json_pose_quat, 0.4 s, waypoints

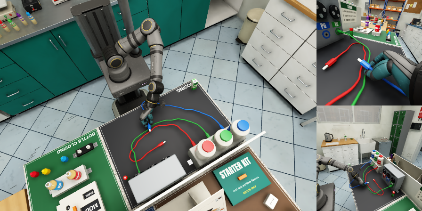R 485 24 15, 61 -2 -79, 0 -100 2, 0, tips 12 36 102, 14 44 103, 5 37 55. Base. Camera 814 -18 899, -43 14 -89, 43 90 -6
{"arm": {"position": [0.485, 0.024, 0.015], "rotation": [0.009, 0.947, 0.002, 0.321], "gripper": 0.000, "thumb": [0.012, 0.036, 0.102], "index": [0.014, 0.044, 0.103], "middle": [0.005, 0.037, 0.055]}, "base": [0.000, 0.000, 0.000]}

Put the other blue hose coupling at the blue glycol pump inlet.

{"arm": {"position": [0.485, 0.023, 0.035], "rotation": [0.009, 0.947, 0.001, 0.322], "thumb": [0.012, 0.034, 0.104], "index": [0.013, 0.046, 0.105], "middle": [0.005, 0.037, 0.062]}}
